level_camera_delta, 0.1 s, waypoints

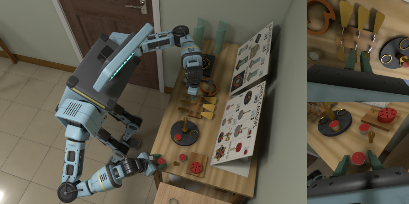R -52 1288 490, 69 62 37, 49 -1 -87, 54. L 145 1207 834, 4 100 -2, -31 0 -95, 15. Base. Camera 1311, -6 83 56, 100 7 0

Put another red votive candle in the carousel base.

R500500499500501500481 L500500499 B500501500
